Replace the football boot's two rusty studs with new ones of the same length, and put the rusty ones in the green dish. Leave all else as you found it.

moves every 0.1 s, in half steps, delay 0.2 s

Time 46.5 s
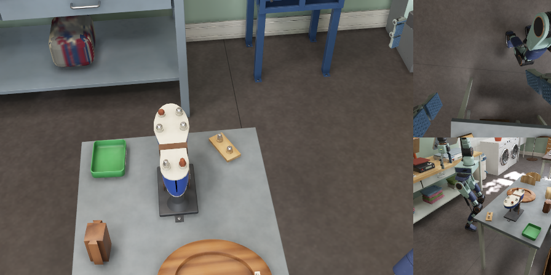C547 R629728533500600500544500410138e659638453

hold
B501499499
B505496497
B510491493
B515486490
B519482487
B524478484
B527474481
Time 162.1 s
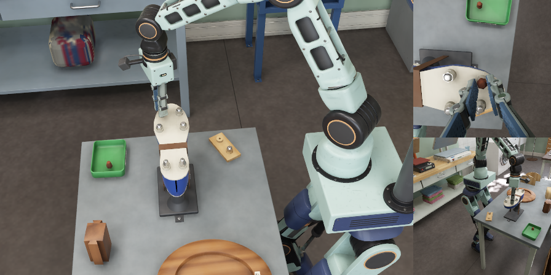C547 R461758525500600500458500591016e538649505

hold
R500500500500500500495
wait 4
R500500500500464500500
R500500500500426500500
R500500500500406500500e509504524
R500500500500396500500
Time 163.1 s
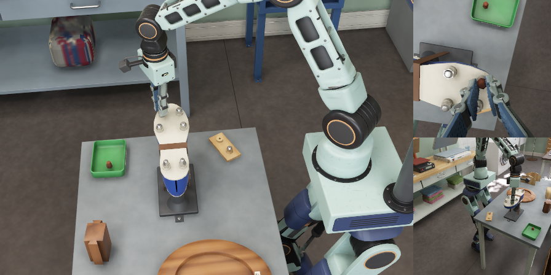C547 R461758525500600500442500582015e538649505

R500500500500390500500
R500500500500388500500e509508528
R500500500500390500500
R500500500500392500500
R500500500500390500500e509512532
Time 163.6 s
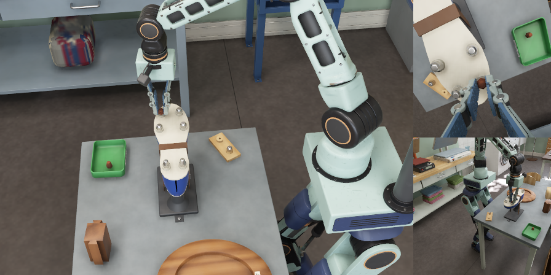C547 R461758525500600500400500495015e540650512

R500500500500390500500
R500500500500388500500
R500500500500390500500e508516534
R500500500500390500500
R500500500500390500500e508520536
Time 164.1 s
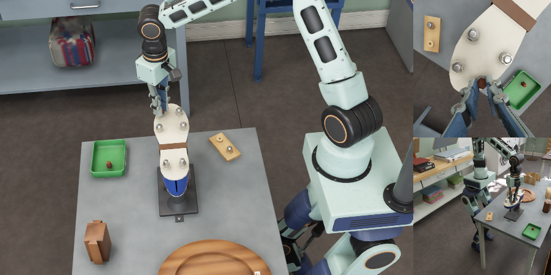C547 R461758525500600500454500411015e542653520

R500500500502388500500
R500500500500388500500e506524538
R500500500500388498500
R500500500500388500500e506530538
R502500500500390500500
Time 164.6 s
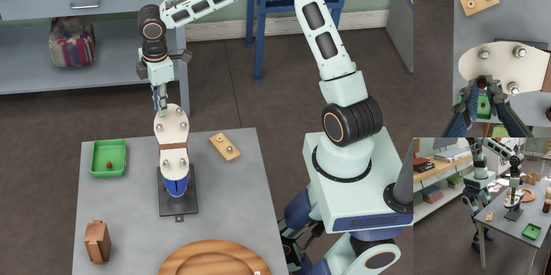C547 R461758525500600500554500416015e545659529

R502500500500388500500
R500500500500388500500e504532536
R500500500500390500500
R500500500500392500500e501536532
R500500500500392500500
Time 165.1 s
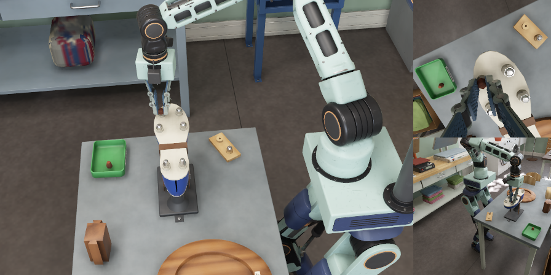C547 R461758525500600500600500504015e546667539

R500500500500400500500
R500500500500416500500e499528520
R500500500500452500500
hold
R500500500500498500500
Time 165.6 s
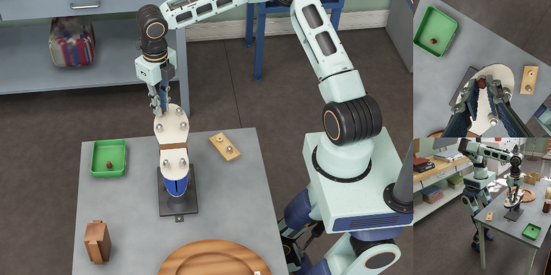C547 R461757525500600500560500580015e546675546

hold
hold
R500500500500500500510
hold
hold
hold
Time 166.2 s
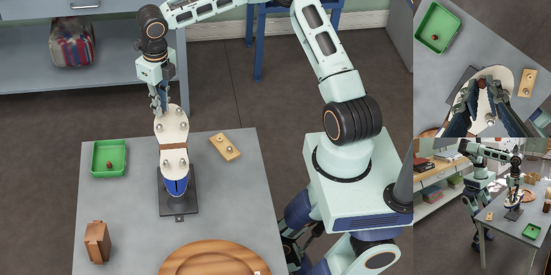C547 R461757525500600500558500582017e546676546

R500500500500506500500
R500500500500536500500
R500500500500570500500
R500500500500592500500e499474480
R500500500500604500500
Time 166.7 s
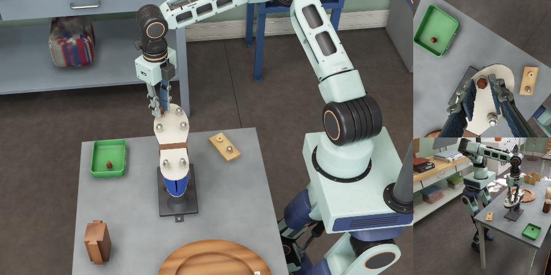C547 R461758525500600500567500574025e546675545

R500500500500610500500
R500498498500610500500e499468470
R500498500500610500500
R500500500500608500500
R500500500500608500500e497472468
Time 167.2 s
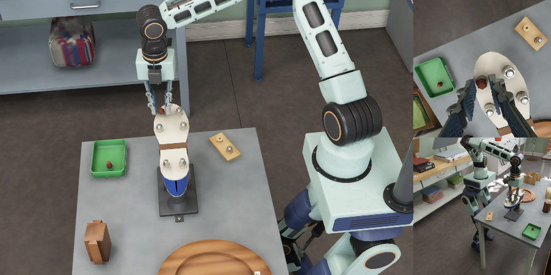C547 R461758525500600500599500487025e546666538

R500498500500610502500
R500500502500610502500
R500500500500612500500e494478466
R500500500500608500500
R500500500500612500500
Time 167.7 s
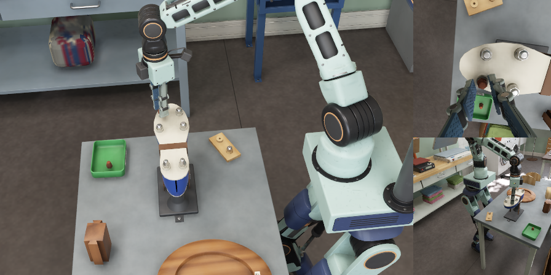C547 R461758525500600500539500408025e544658528

R500498498500610500500e493482470
R500498500500608500500
R500500502500610500500
R500500500500610502500
R500498500500612502500e495490472
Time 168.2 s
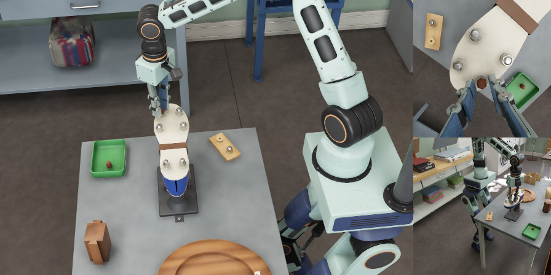C547 R461757525500600500440500420025e542653520

R502500500500610500500
R500500500500610500500
R498500500500608500500
R500500500500610502500e493494478
R500500500500608500500
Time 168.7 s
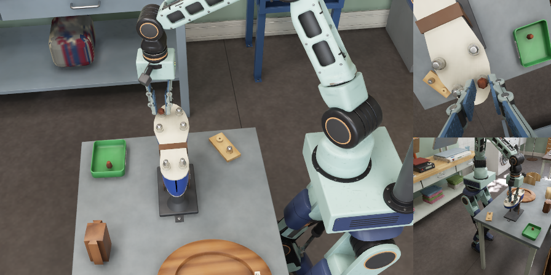C547 R461758525500600500401500512025e540650511

R500498500500598500500
R500500500500584500500
R500500500500550500500
R500500500500516500500
hold
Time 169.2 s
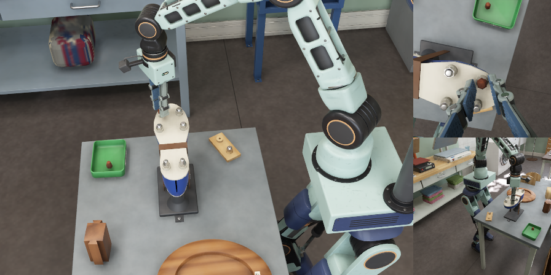C547 R461757525500600500452500588025e538649505

R500500500500500500486
hold
hold
hold
hold
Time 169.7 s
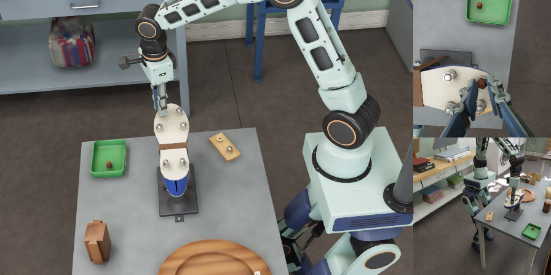C547 R461757525500600500458500591016e538649504

R500500500500500500495
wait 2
R500500500500466500500e505502514
R500500500500430500500
R500500500500408500500
R500500500500396500500
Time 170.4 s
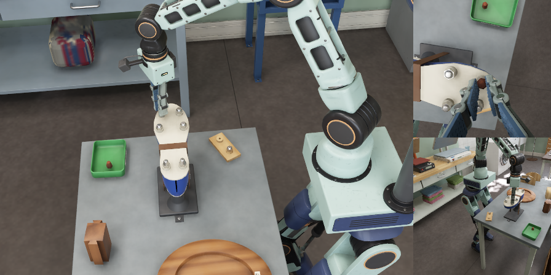C547 R461757525500600500443500582015e538649505

R500500500500388500500e509506528
R500500500500388500500
R500500502500392500500
R500500500500388500500e509512532
R500500500500390500500
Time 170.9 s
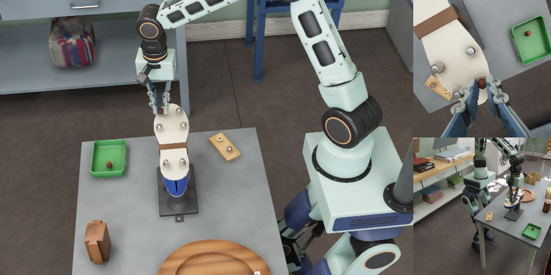C547 R461757525500600500400500498015e540650512

R500500500500390500500
R500500500500388500500e508514534
R500502500500390500500
R500502500500388500500
R500502500500390500500e506522536
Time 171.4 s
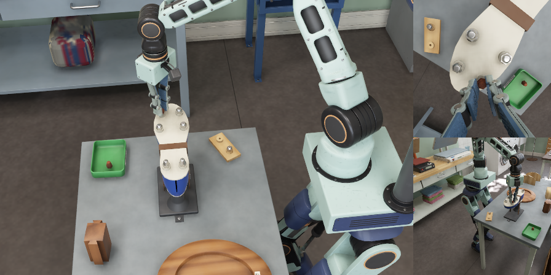C547 R461757525500600500452500412015e543653520

R500502500500392500500
R500502500500388500500
R500502500502388500500e504526538
R500502500500392500500
R500502500500390498500
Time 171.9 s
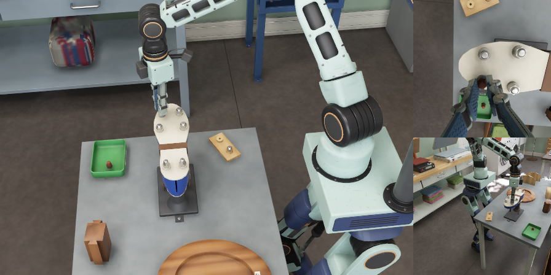C547 R461757525500600500552500414015e545658529

R500502500500390498500e504532534
R500502500500388500500
R500502500498388500500e504536536
R500502500500390500500
R500502500500394500500e501536530
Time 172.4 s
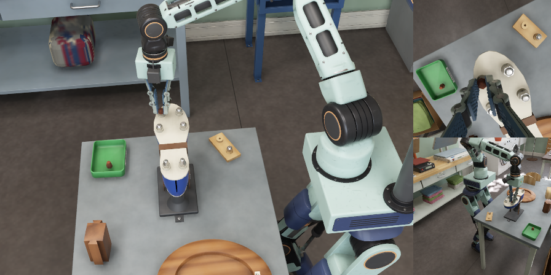C547 R461757525500600500600500503015e546666538

R500502500500402498500
R500502500500420498500
R500498498500454500500
R502496498500484500500
R500496500
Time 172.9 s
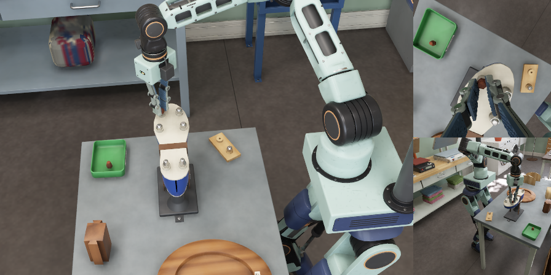C547 R461757525500600500563500578015e546675545

R500498500
hold
hold
R500488500
R500474500
R496460500e502492496
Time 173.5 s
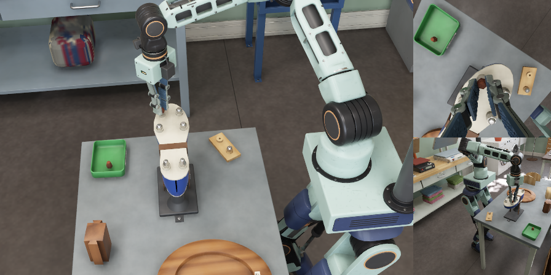C547 R461756525500600500561500580015e546675545

R490458500500504500500
R472478501500510500500
R454502502500514500500
R432532505500518500500
R418552506500522500500
